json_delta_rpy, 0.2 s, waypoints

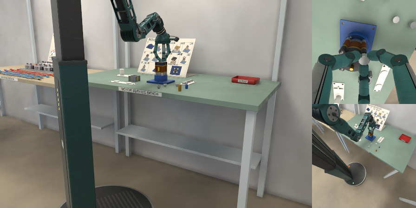R 477 268 1001, -1 -1 -100, -98 -18 1, 16, tips 0 -16 151, 14 8 151, -14 8 151. Base. Camera -300 -1185 1166, 43 86 -26, 89 -45 0

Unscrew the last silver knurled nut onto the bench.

{"arm": {"position": {"x": 0.1, "y": -0.1, "z": -0.2}, "rotation": {"roll": 0.3, "pitch": -0.4, "yaw": 3.0}, "grip": 0.10, "thumb": {"thumb_x": 0.0, "thumb_y": -1.0, "thumb_z": 0.0}, "index": {"index_x": 1.0, "index_y": 0.0, "index_z": 0.0}, "middle": {"middle_x": -1.0, "middle_y": 0.0, "middle_z": 0.0}}}
